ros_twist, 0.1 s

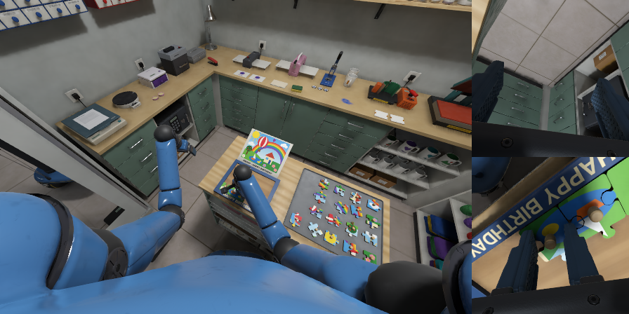R 433 11 39, 0 0 -100, 77 64 0, 30. L 590 324 168, 35 -1 -94, 3 100 0, 94. Base. Camera 104 7 822, 59 6 -81, 9 -100 0

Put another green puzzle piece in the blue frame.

right_twist: {linear: {x: -0.003, y: -0.026, z: 0.048}, angular: {x: -0.01, y: 0.01, z: -0.05}}
right_gripper: {position: 0.030}
left_twist: {linear: {x: 0.000, y: 0.000, z: 0.000}, angular: {x: 0.00, y: 0.00, z: 0.00}}
left_gripper: {position: 0.094}
cmd_vel: {linear: {x: 0.000, y: 0.000}, angular: {z: 0.00}}
